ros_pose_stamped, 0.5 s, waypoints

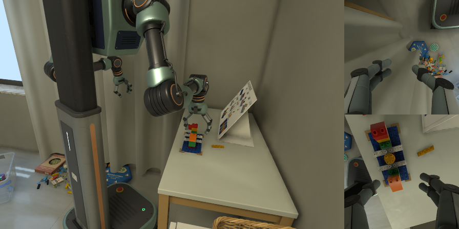R 298 -336 116, 10 -5 -99, 32 -94 8, 84, tips 0 -55 146, 12 47 146, -12 45 146. L 332 277 135, 34 9 -94, -94 13 -33, 43, tips 0 31 145, 12 -30 147, -12 -30 147. Base. Camera -470 -796 569, 71 58 -40, 65 -76 6
right_pose: {position: {x: 0.2977, y: -0.3358, z: 0.1159}, orientation: {x: 0.985, y: 0.164, z: 0.047, w: 0.032}}
right_gripper: {position: 0.0839}
right_thumb: {thumb_x: 0.0000, thumb_y: -0.0551, thumb_z: 0.1455}
right_index: {index_x: 0.0115, index_y: 0.0466, index_z: 0.1463}
right_middle: {middle_x: -0.0115, middle_y: 0.0452, middle_z: 0.1457}
left_pose: {position: {x: 0.3323, y: 0.2773, z: 0.1349}, orientation: {x: -0.655, y: 0.734, z: -0.082, w: 0.160}}
left_gripper: {position: 0.0434}
left_thumb: {thumb_x: 0.0000, thumb_y: 0.0310, thumb_z: 0.1453}
left_index: {index_x: 0.0115, index_y: -0.0295, index_z: 0.1465}
left_middle: {middle_x: -0.0115, middle_y: -0.0296, middle_z: 0.1465}
base: {forward: 0.0000, left: 0.0000, turn_left: 0.000}

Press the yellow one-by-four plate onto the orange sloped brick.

right_pose: {position: {x: 0.3276, y: -0.3578, z: 0.1163}, orientation: {x: 0.989, y: 0.023, z: 0.132, w: 0.065}}
right_gripper: {position: 0.0450}
right_thumb: {thumb_x: 0.0000, thumb_y: -0.0372, thumb_z: 0.1356}
right_index: {index_x: 0.0115, index_y: 0.0233, index_z: 0.1307}
right_middle: {middle_x: -0.0115, middle_y: 0.0222, middle_z: 0.1307}
left_pose: {position: {x: 0.3316, y: 0.2778, z: 0.1350}, orientation: {x: -0.655, y: 0.734, z: -0.082, w: 0.160}}
left_thumb: {thumb_x: 0.0000, thumb_y: 0.0306, thumb_z: 0.1452}
left_index: {index_x: 0.0115, index_y: -0.0295, index_z: 0.1464}
left_middle: {middle_x: -0.0115, middle_y: -0.0296, middle_z: 0.1464}
base: {forward: 0.0006, left: 0.0000, turn_left: 0.000}
